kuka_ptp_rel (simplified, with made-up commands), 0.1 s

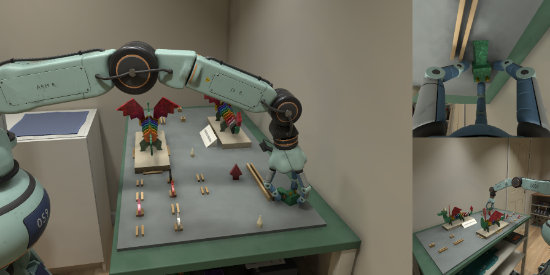R joints 2 67 40 2 57 2, 739 -18 35, 20 2 -98, 98 -8 19, 51, tips 0 -33 147, 29 17 147, -29 17 147. Torso joints 310. Base. Camera 425 -735 514, 11 91 -39, 99 -11 1

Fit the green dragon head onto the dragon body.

GRIP(50.6)
